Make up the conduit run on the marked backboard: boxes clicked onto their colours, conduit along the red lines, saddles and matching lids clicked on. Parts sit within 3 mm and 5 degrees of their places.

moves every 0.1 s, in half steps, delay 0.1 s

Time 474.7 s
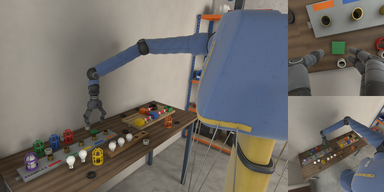C519 R417668569501600499419500441073t500451676i515547678m485547678e503530618

R499538498501496502500
R502524499
R503512498
hold
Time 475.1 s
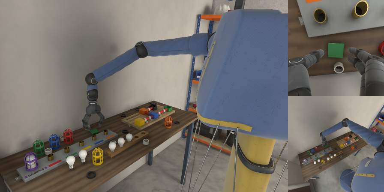C519 R416676568501600500421500438073t500451676i515547678m485547678e500535612

hold
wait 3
R503498501
hold
hold
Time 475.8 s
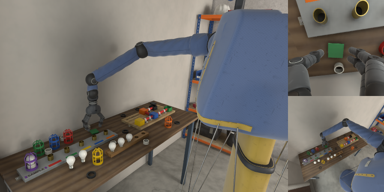C519 R416676568500600500421500438073t500451676i515547678m485547678e500536613

hold
R502508499
R501520502501498502500
R501528502
